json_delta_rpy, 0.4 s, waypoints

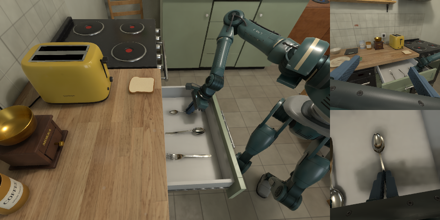R 295 -500 16, 30 -30 -91, -70 -71 0, 7. L 361 77 447, 44 -89 -9, -88 -41 -25, 110. Camera 791 -237 697, -48 -41 -78, -67 74 2

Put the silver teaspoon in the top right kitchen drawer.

{"right": {"position": {"x": 0.1, "y": 0.0, "z": -4.0}, "rotation": {"roll": 0.4, "pitch": 0.2, "yaw": 0.0}, "grip": 0.23}, "left": {"position": {"x": 0.4, "y": -0.7, "z": 0.0}}}
